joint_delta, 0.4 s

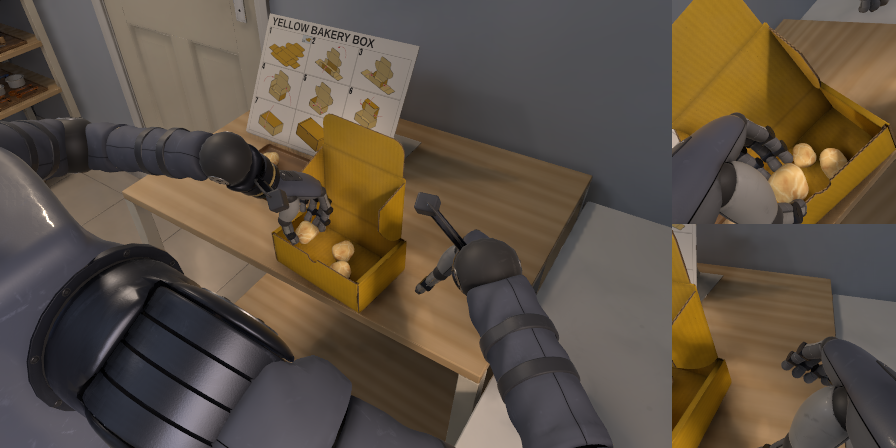R joints 23 61 -36 119 47 -50 68, 511 -216 911, 7 53 -85, 99 -17 -2, 84, tips 14 -2 124, 21 96 125, 4 96 125, -12 97 122, -27 97 106. L joints 58 30 -76 118 29 -82 63, 482 21 903, 4 -1 -100, -95 32 -4, 37, tips 14 -19 124, 21 -71 126, 4 -71 125, -12 -64 122, -27 -66 109. Torso joints 705. Base. Camera -24 -417 1500, 60 45 -66, 56 -82 -5

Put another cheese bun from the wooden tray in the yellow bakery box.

R499500500500499501501500t500500500i500501500m500500500r500500500l500499500 L521365479350484518500485t500493499i500504499m500503500l500500500 B500500500
